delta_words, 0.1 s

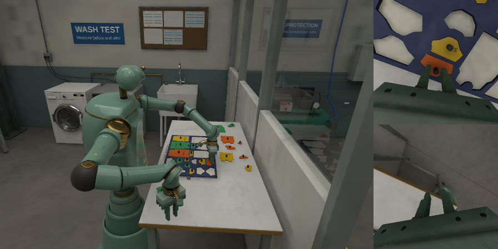R -55 703 719, 0 100 0, -79 0 -61, 26. L 169 806 1310, 0 100 0, -13 0 99, 26. Base. Camera 827, 0 39 92, 100 -1 0

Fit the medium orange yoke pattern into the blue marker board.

R right 0 L up 6 away 1 tipaway 0 B500500500
